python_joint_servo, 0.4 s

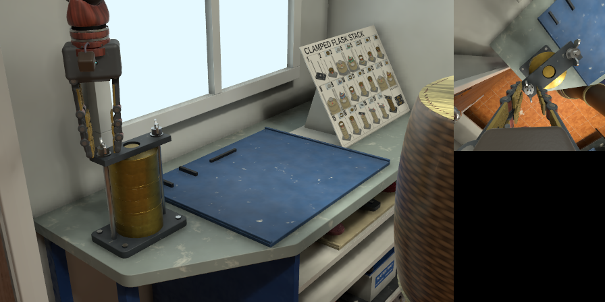R joints -32 37 28 69 0 45 66, 611 370 219, 0 0 -100, -55 -83 0, 34. Torso joints 445. Base. Camera -200 819 568, 68 -63 -38, -69 -73 -3
arm.servo_j([-0.566, 0.648, 0.490, 1.207, -0.002, 0.786, 1.155])
arm.gripper.move(0.034)
torso.move(0.445)
base.move(0.000, 0.000, 0.000)

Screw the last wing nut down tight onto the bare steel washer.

arm.gripper.move(0.000)
